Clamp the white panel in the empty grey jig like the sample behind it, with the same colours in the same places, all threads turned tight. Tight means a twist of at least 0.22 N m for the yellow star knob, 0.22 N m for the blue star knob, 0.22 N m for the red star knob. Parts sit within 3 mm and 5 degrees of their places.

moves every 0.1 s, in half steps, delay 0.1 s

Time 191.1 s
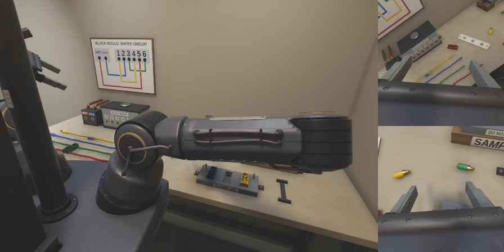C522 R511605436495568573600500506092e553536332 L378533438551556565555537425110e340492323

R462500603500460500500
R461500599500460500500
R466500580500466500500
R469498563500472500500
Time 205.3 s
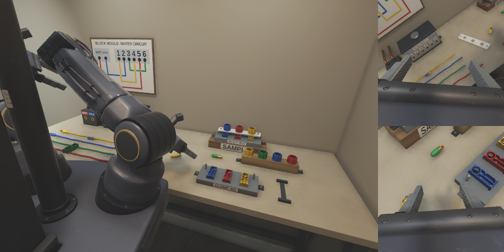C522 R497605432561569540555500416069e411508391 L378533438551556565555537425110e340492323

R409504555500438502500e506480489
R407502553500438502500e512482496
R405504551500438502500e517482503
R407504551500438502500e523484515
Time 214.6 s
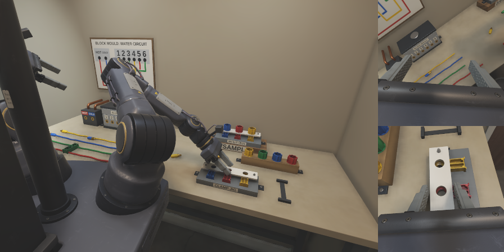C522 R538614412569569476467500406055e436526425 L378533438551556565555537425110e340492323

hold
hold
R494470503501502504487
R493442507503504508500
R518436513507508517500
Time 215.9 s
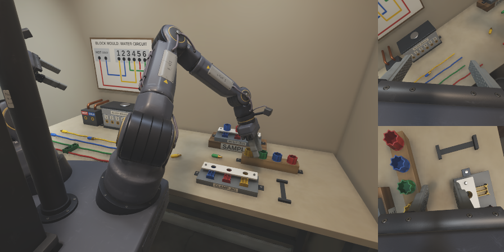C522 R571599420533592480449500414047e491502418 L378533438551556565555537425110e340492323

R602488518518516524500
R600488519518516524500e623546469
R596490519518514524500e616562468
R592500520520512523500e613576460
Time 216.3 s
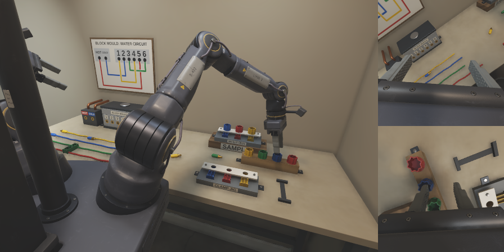C522 R592596424514598488439499421047e517511412 L378533438551556565555537425110e340492323

R577512516519512519500e604582455
R546526509514510514500e572566467
R517530503509506507500e536540486
R503520504
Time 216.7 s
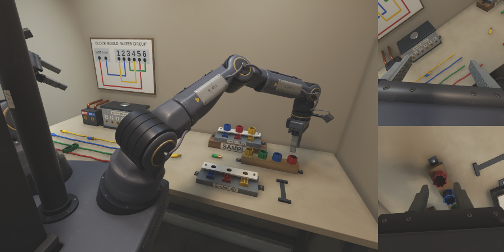C522 R606599426501600498434499425047e531523405 L379533438551557565555537425110e340492323

R498506500502500500500
R498498500
hold
hold
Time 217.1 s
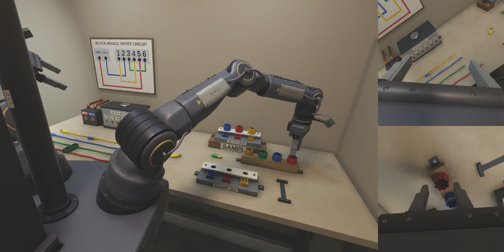C522 R606602427500600500433500426047e533525405 L378533438551557565555537425110e340492323

hold
hold
R496498499
R496496499
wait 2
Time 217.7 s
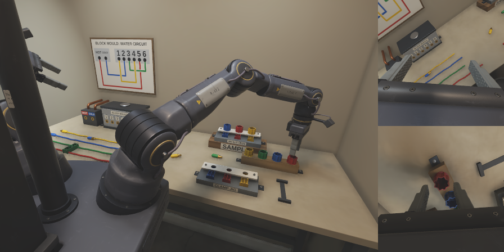C522 R606602427500600500433500426047e533525405 L379533438551557565555537425110e340492323

hold
R498522498
R495546497
R495550497
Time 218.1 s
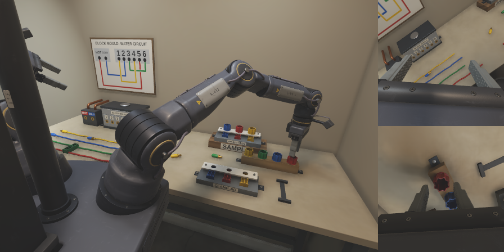C522 R605606427500600500433500426047e533527405 L378533438551557565555537425110e340492323

R498536498
R498520500
hold
hold
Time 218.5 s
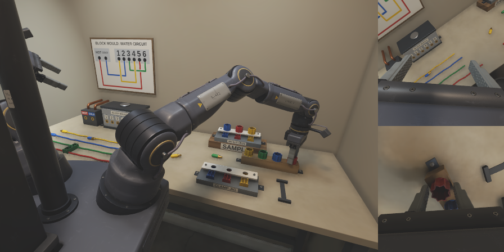C522 R605612427500600500433500426047e534529406 L378533438551557565555537425110e340492323

hold
R500496498500500500460
R500496498500500500460
R498498498500500500460
hold
R498498498500500500467
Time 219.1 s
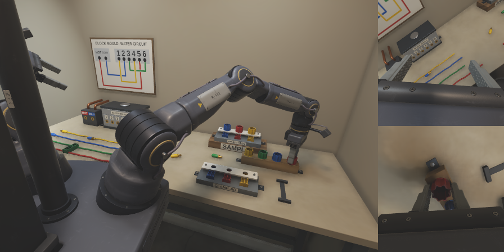C522 R605612427500600500433500426033e534529406 L379533438551557565555537425110e340492323

hold
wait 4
R498466498
R496432499
R481406497
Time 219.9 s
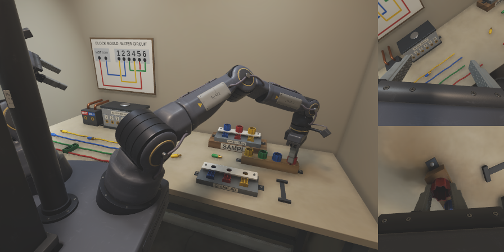C522 R605610427500600500433500426033e533528406 L379533438551557565555537425110e340492323

R462406492500502500500e458426503
R435424486500504500500e436412508
R412450479500506500500e422408508
R395474476500506502500
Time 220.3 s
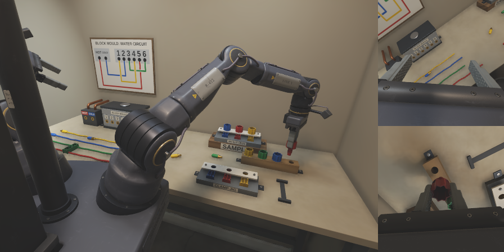C522 R598592425500600500432500427033e525513406 L379533438551557565555537425110e340492323

R391494475498506502500
R389502475498506500500
R389502475498506500500e421438486
R389500475e425446483
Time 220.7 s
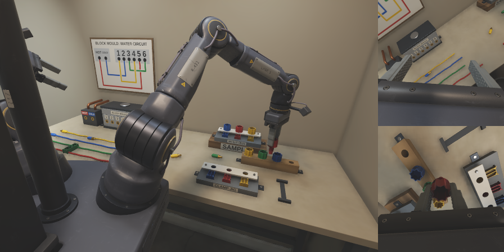C522 R576589421500600500429500430033e508495404 L378533438551557565555537425110e340492323

R391502477500506502500e430452477
R393504476500506500500e433454472
R395506476498506500500e435462472
R406520478498504500500e451476483
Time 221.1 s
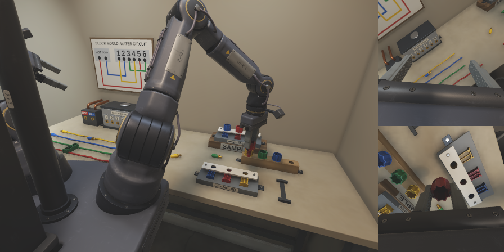C522 R553590416500600501426501433033e493484399 L378533438551557565555537425110e340492323

R425538483498504500500e469492497
R458544490e494506511
R483540495500502502500e508512515
R498522498
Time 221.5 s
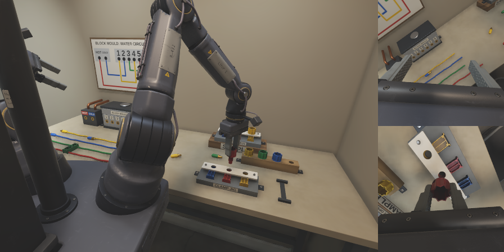C522 R537597413500600499424500434033e485482398 L378533438551557565555537425110e340492323

hold
hold
hold
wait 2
R502500500
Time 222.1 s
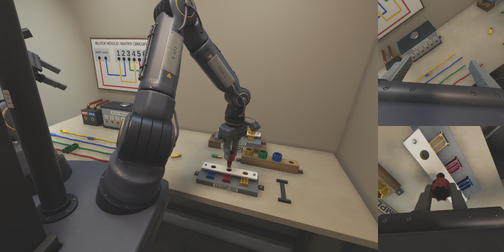C522 R537599412500600500424499435033e487483399 L378533438551556565555537425110e340492323

hold
hold
hold
R499508496
R499520496500498498500
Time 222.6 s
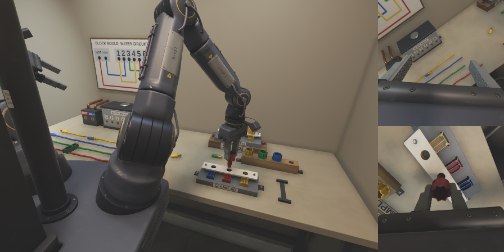C522 R537600413500600500424500435033e487483399 L378533438551556565555537425110e340492323

R499526496500484498500
R500526498500470500500
R502522498500462500500
R502516500500460500500
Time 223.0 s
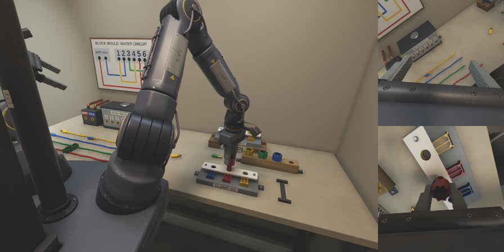C522 R537606412500600499437500422033e492485400 L378533438551556565555537425110e340492323

R500512498500460500500
R500510498500464500500e514502496
R500506498500476500500e506502499
hold
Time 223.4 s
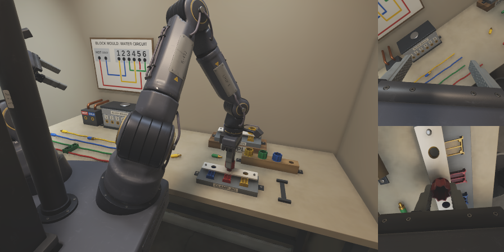C522 R537608412500600499457499410033e495485399 L378533438551556565555537425110e340492323

hold
R500502498500544500500
R500502498500588500500e475514532
R500502500500608498500
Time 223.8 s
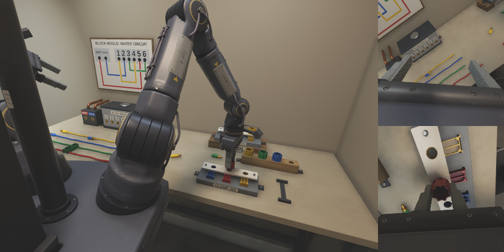C522 R537608412500600500442500419033e495485400 L378533438551556565555537425110e340492323

R500502500500610498500e462524544
R500502500500612498500
R500502498500612500500e464530542
R500502498500610500500
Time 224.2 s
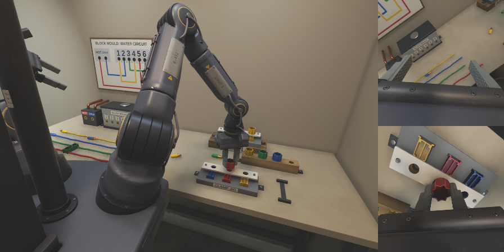C522 R537608412500600500402500483033e488489408 L378533438551556565555537425110e340492323

R500502498500610500500e464536542
R500502500500610500500
R500502500500612500500
R500502500500610498500e469538535
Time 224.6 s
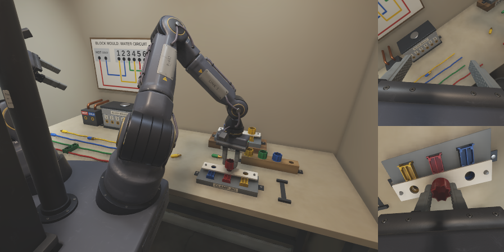C522 R537608412500600500418500558033e481496415 L378533438551556565555537425110e340492323

R500502500500610498500
R500502500500612500500e473542533
R500502500500610500500
R500502498500610500500e478540526
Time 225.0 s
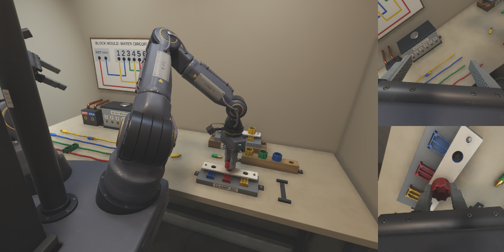C522 R537609412500600500493500600033e474505423 L378533438551557565555537425110e340492323

R500502498500608500500
R500502498500610500500e481540523
R500502500500610500500
R500502500500610500500
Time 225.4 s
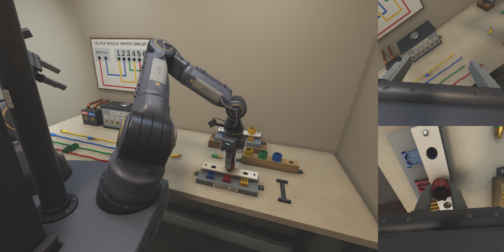C522 R537609412500600500558500582033e471511427 L378533438551556565555537425110e340492323

R500502500500610500500e486534516
R500502500500610498500
R500500500500608498500e486530512
R500500500502610500500e490530512
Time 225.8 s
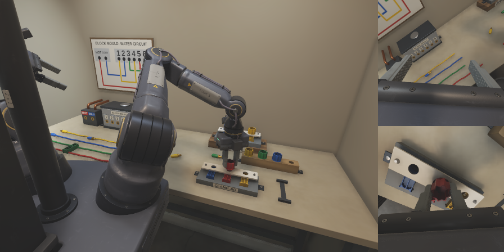C522 R537609412500600499598500518033e469517430 L378533438551557565555537425110e340492323

R500502500502610500500
R500500498500606500500e493526509
R500500498500602500500
R502500498500564500500
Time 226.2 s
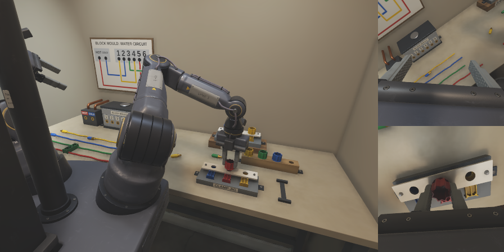C522 R537609412500600499582500443033e467523432 L378533438551556565555537425110e340492323

R500500500500526500500
hold
hold
R500500498502498500511
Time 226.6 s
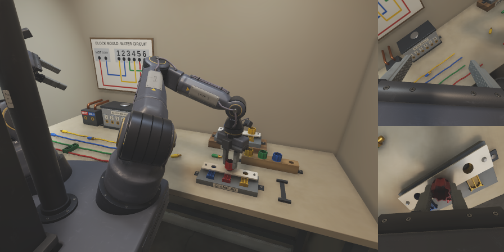C522 R537609412500600499569499427033e466524432 L378533438551556565555537425110e340492323

hold
R500500498500500500500
hold
R500500500500494500500
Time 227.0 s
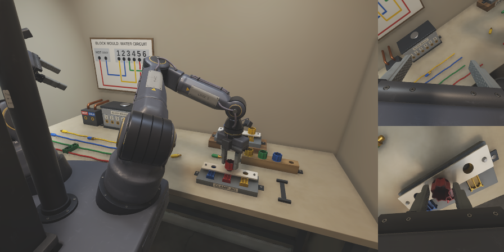C522 R537609412500600499569499428044e467524432 L378533438551557565555537425110e340492323

R500498500500456500500e500494498
R500498498500416500500
R500498498500398500500e507480493
R502500498500394500500
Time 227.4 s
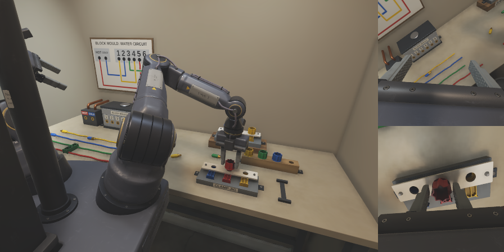C522 R537609412500600499592500461044e467523432 L378533438551557565555537425110e340492323

R500500498500392500500e509478491
R500498498500394500500
R500498498500392500500e508474489
R500498498500390500500
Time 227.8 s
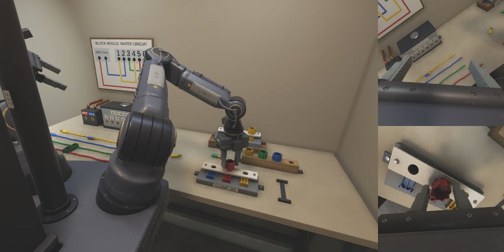C522 R537609412500600500589500545044e469516429 L378533438551556565555537425110e340492323

R500500498498392500500e512472488
R500500498498394500500
R500498498500392500500e516470483
R500498498500390502500
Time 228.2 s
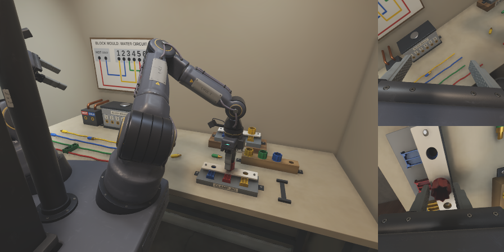C522 R537609412501600499540500592044e471511427 L378533438551557565555537425110e340492323

R500498498498392500500e517470481
R502498500500392500500
R500500498500392500500e521468477
R500500498500392500500
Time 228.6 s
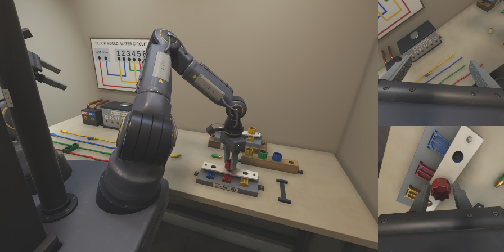C522 R537609412500600500463500593044e475504422 L378533438551556565555537425110e340492323

R498498498498392500500e522468472
R500498498498394502500
R500500498500394502500e528470469
R500498498500394500500
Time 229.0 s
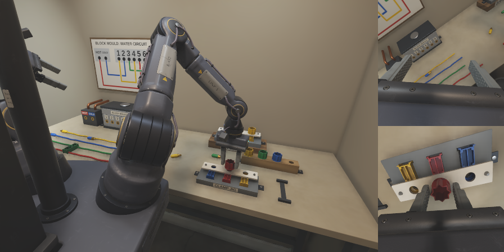C522 R537609412500600499408500539044e481497416 L378533438551556565555537425110e340492323

R500498498500392500500
R500498498500394500500e533472466
R500500500500394500500
R500500500500398500500
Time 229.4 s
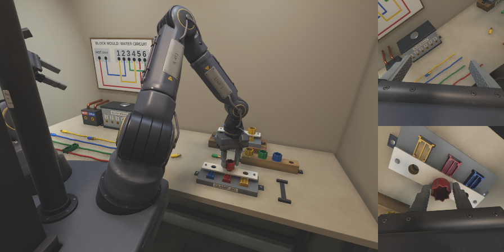C522 R537609412501600499407500463044e487490409 L378533438551556565555537425110e340492323

R500498500500436500500e519488479
R500498498500478500500
hold
hold
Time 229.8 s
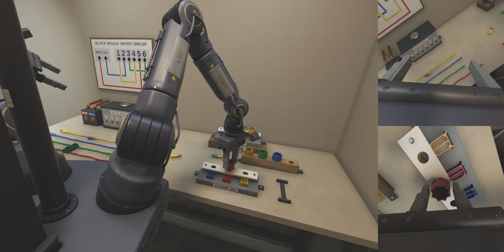C522 R537609412501600499428500431044e491487404 L378533438551556565555537425110e340492323

R500498498500500500460
R500498498500500500460
R500498500500500500460
hold
R500500498500500500467
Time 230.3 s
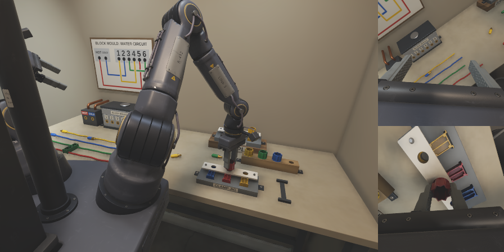C522 R537609412500600499428500431033e491487404 L378533438551557565555537425110e340492323

hold
R500500498500508500500
R500500498500544500500
R500500498500584500500e472520531
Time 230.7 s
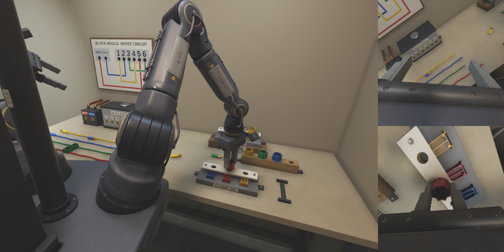C522 R537609412500600499424500434033e491487404 L378533438551556565555537425110e340492323

R500500500500604500500
R500500500500606498500e464530540
R500502498500608498500
R500500498500608498500e467534537
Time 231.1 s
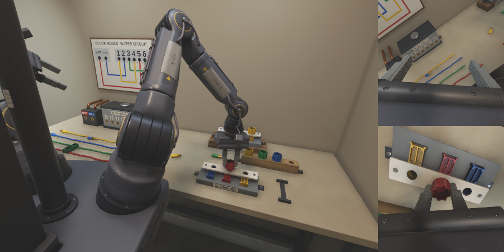C522 R537609412500600499401500513033e483494413 L378533438551557565555537425110e340492323

R500502498500606500500
R500502498502606500500e471536533
R500502498502608498500
R500502498500608498500
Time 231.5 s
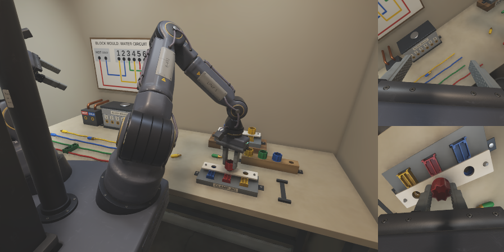C522 R537609412500600500431500572033e479499418 L378533438551557565555537425110e340492323

R500502498500610500500e478538528
R502502498500606500500
R500502498500608500500e479538523
R500502498500608498500
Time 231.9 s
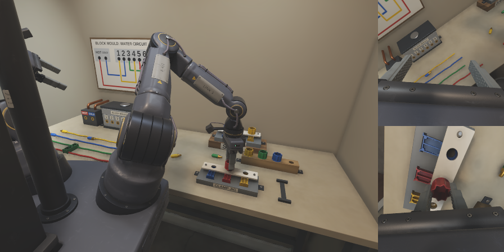C522 R537609412500600500503500600033e474507424 L378533438551556565555537425110e340492323

R500502498500608498500e479538521
R502502498500608500500
R502502498500608500500e488532516
R500502498500610500500
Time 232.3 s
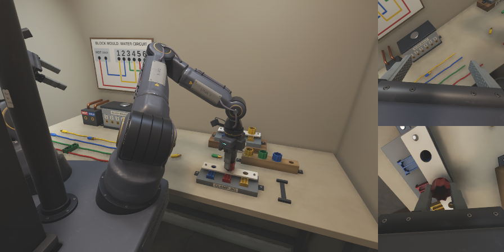C522 R537610412500600500573500568033e471514428 L378533438551556565555537425110e340492323

R500502498500606498500e484534515
R500502498500608498500
R500502498500608500500e492528511
R500502498500608500500
